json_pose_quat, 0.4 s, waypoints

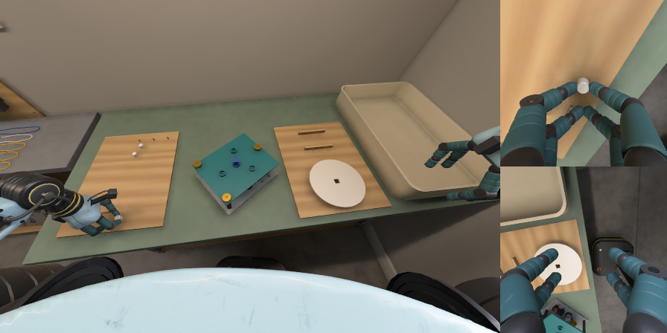R 314 -421 1039, 0 -1 -100, -100 -1 0, 63, tips 19 -40 131, 19 40 131, -19 40 131, -19 -40 131. L 245 442 828, 0 0 -100, -84 -55 0, 12, tips 19 13 131, 19 -15 131, -19 -6 130, -19 6 130. Base. Camera 121 3 1351, 55 2 -84, 4 -100 0
{"right": {"position": [0.314, -0.421, 1.039], "rotation": [0.002, 0.711, -0.703, 0.003], "gripper": 0.063, "thumb": [0.019, -0.040, 0.131], "index": [0.019, 0.040, 0.131], "middle": [-0.019, 0.040, 0.131], "ring": [-0.019, -0.040, 0.131]}, "left": {"position": [0.245, 0.442, 0.828], "rotation": [0.001, -0.880, 0.474, 0.000], "gripper": 0.012, "thumb": [0.019, 0.013, 0.131], "index": [0.019, -0.015, 0.131], "middle": [-0.019, -0.006, 0.130], "ring": [-0.019, 0.006, 0.130]}, "base": [0.000, 0.000, 0.000]}

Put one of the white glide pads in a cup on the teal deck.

{"right": {"gripper": 0.064, "thumb": [0.019, -0.041, 0.131], "middle": [-0.019, 0.041, 0.131]}, "left": {"position": [0.257, 0.432, 0.847], "rotation": [0.001, -0.869, 0.494, 0.000], "gripper": 0.000, "thumb": [0.019, 0.006, 0.128], "index": [0.019, -0.003, 0.127], "middle": [-0.019, 0.004, 0.126], "ring": [-0.019, -0.003, 0.125]}}
